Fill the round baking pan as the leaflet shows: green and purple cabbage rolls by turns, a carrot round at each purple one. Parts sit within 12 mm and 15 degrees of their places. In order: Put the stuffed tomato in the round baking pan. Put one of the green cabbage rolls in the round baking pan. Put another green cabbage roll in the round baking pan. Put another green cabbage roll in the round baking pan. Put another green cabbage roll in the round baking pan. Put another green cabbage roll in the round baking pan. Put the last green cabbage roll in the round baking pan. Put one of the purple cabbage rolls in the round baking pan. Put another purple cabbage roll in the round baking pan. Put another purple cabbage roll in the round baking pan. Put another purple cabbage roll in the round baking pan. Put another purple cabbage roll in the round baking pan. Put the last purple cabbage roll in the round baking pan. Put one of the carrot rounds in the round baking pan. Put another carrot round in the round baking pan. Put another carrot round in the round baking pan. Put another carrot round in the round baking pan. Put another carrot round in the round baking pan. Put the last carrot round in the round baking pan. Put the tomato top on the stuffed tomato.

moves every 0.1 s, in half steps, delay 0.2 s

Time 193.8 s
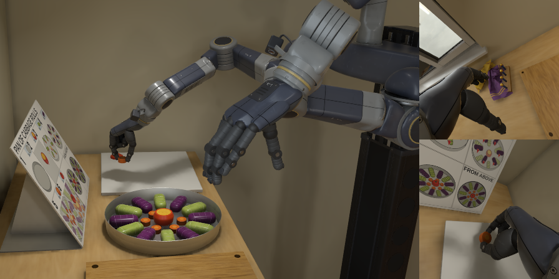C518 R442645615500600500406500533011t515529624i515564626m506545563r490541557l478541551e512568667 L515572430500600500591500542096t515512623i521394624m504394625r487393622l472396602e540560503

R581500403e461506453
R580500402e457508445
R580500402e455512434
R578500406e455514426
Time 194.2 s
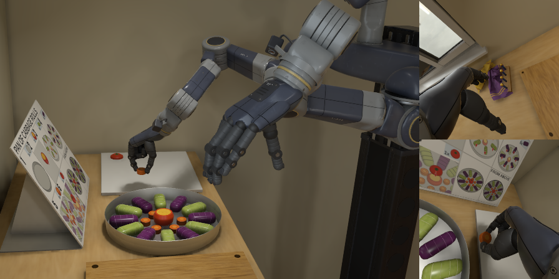C518 R459645594499600500406499533011t515529624i515564626m506545563r490543556l478542550e504568658 L515573430500600500591500542096t515512623i521394624m504394625r487393622l472396602e540560503

R570502418e461518428
R559506431e468516432
R545520448
R534536463
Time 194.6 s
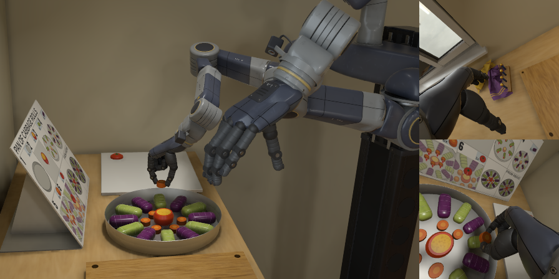C518 R476646574500600500406499533011t515529624i515564626m506545563r490543556l478542550e496571642 L516573430500600500591500542096t515512623i521394624m504394625r487393622l472396602e540560503

R520552477
R510560489e494536475
R505554497e498530482
R502542501e499522491
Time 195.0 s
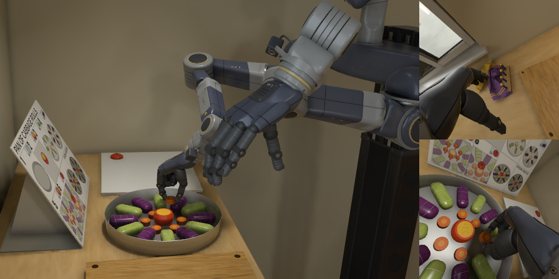C518 R480657570500600500406500533011t515529624i515564626m506545563r490543556l478542550e493579633 L515573430500600500591500542096t515512623i521394624m504394625r487393622l472396602e540560503

R502528501
R502516501
R502506501
hold
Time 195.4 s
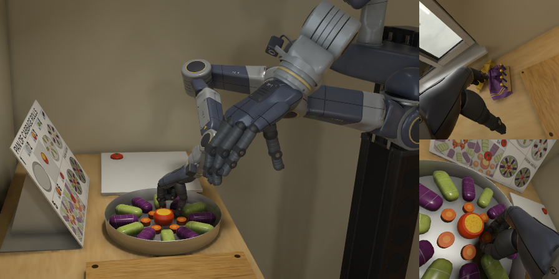C518 R480664570500600500406500533011t515529624i515564626m506545563r490543556l478542550e493583632 L516573430500600500591500542096t515512623i521394624m504394625r487393622l472396602e540560503

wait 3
R501500503
hold
R501500503
hold
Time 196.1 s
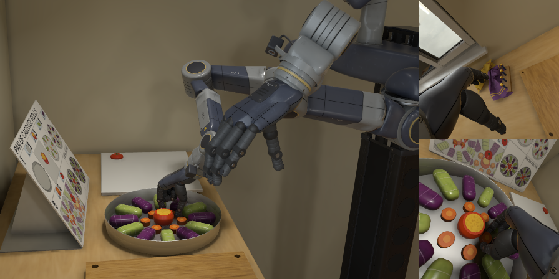C518 R479664570500600500406500533011t515529624i515564626m506545563r490543556l478542550e493583632 L516573430500600500591500542096t515512623i521394624m504394625r487393622l472396602e540560503

Rt500512497
hold
Rt500506499i501494499
R502498501t501500500i500500501
R502496501t500499500i500502500
Rt500497500i500502500
R502492501t500496500i500503499
R502484501t500493500i500508500m500500502r500499502l500499501
